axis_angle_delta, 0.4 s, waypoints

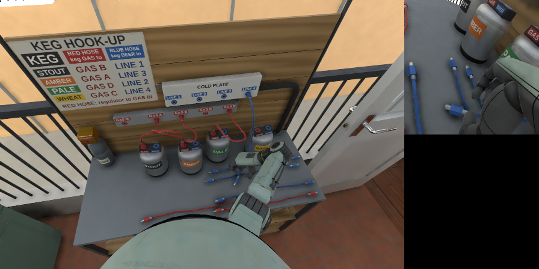R 550 -238 61, -12 8 -99, 56 83 1, 14, tips 22 33 128, 23 80 130, 8 52 89, -14 48 80. Base. Camera 106 -7 953, 63 -5 -78, -9 -100 0

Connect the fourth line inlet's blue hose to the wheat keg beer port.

position: -0.6 1.1 -5.6; rotation: -0.44 -0.37 0.82 2.4; gripper: 1.5; index: 0.0 0.1 0.0; middle: 0.0 0.0 0.0; ring: 0.0 0.0 -0.1
base: 0.0 0.0 0.0
